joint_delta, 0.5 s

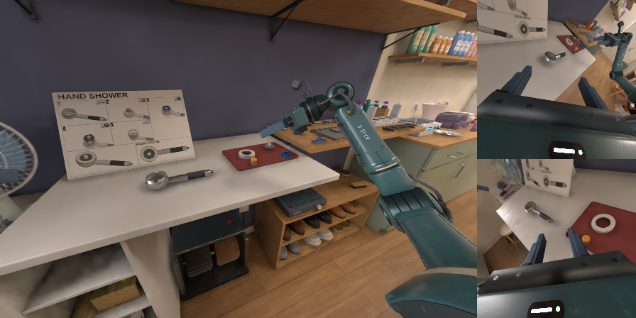R joints 64 52 -20 90 -79 85 -18, 539 -275 158, 47 72 -51, 79 -60 -13, 44. L joints 39 67 -5 110 -64 65 -8, 466 262 157, 51 -80 -32, -74 -59 31, 92. Torso joints 245. Base. Head -20 26. Camera 115 -31 304, 84 -31 -45, -34 -94 0

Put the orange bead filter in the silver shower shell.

R498488406498313433560500 L737311280256457686455500 B500500500 E500500
